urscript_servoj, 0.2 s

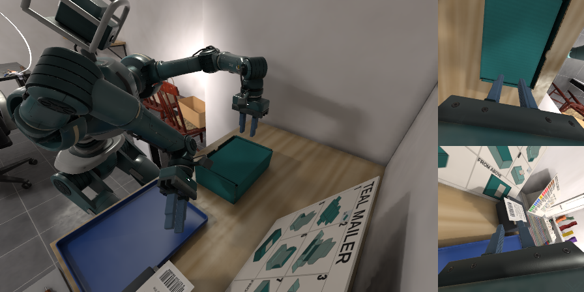R joints 124 18 -147 112 -105 101 86, 463 -320 108, 28 -89 -36, -25 -43 87, 30. L joints 104 13 -94 63 -77 96 -61, 553 63 153, 0 -1 -100, -93 37 0, 31. Torso joints 258. Base. Camera 632 -559 512, -23 79 -56, 96 29 1
servoj([2.1625, 0.3106, -2.5627, 1.9608, -1.8280, 1.7562, 1.5001]) # right
rq_move(185) # right
servoj([1.8179, 0.2304, -1.6338, 1.1041, -1.3483, 1.6701, -1.0683]) # left
rq_move(183) # left
set_torso([0.258])
set_base([0.000, 0.000, 0.0000])

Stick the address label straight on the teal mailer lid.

servoj([2.0467, 0.2911, -2.5650, 1.8137, -1.8288, 1.8357, 1.3594]) # right
servoj([1.8185, 0.1715, -1.6341, 0.9765, -1.3495, 1.6899, -1.1413]) # left
rq_move(191) # left
set_base([0.000, 0.000, -0.0001])
